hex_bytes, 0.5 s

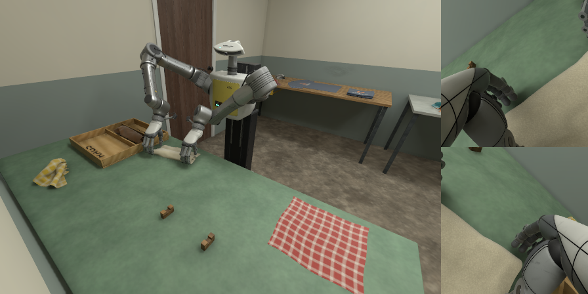R -340 561 953, 0 100 -1, -34 -1 -94, 78, tips 11 4 133, 25 98 135, 6 98 135, -12 99 132. L -146 562 877, -1 100 -1, 44 1 90, 79, tips 11 -3 134, 25 -99 136, 7 -98 136, -11 -99 131. Base. Camera 1410, 1 50 87, 100 -3 0

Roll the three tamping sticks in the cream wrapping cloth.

8037FA88F8008008003D98008008008008008008008008008008008008037F888A8008008003BF800800800800800800800800800800800800800800800
